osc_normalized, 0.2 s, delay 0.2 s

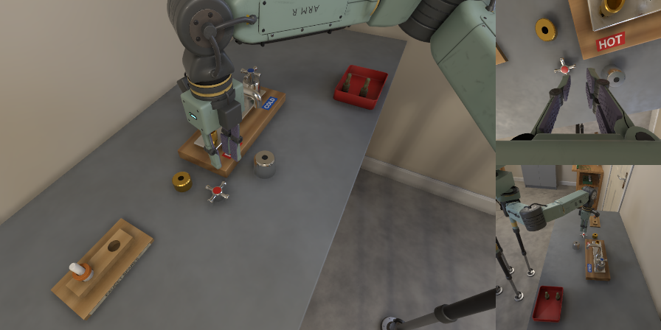R 695 51 872, -1 0 -100, -15 -99 1, 27. Base. Camera 445 286 1243, 40 -50 -77, -80 -60 -3

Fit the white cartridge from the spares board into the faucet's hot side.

[0.066, 0.286, -0.003, 0.000, 0.000, 0.000, 0.55, 0.000, 0.000, 0.000]
